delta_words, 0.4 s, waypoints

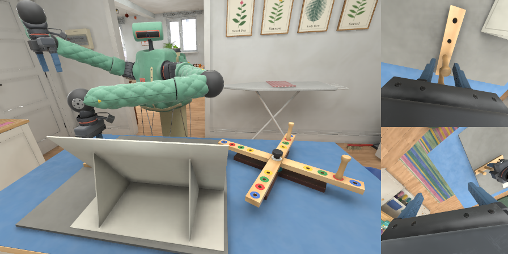R -619 54 803, 0 100 0, 87 0 -49, 110. L -396 361 604, 1 100 0, -16 0 -99, 42. Base. Camera 449, -2 41 91, 100 4 0

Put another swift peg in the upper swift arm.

R right 0 tipaway 0 L up 2 tipleft 1 close 31 B500500500
